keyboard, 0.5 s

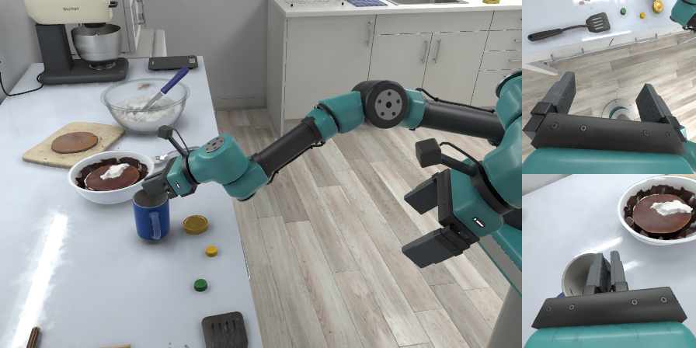R -245 577 895, -89 45 10, 12 0 99, 9. L 218 392 510, -60 75 26, 26 -13 96, 94. Camera 691, 0 52 85, 100 -1 0

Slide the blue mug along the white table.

R> d35 w67 e20 x9
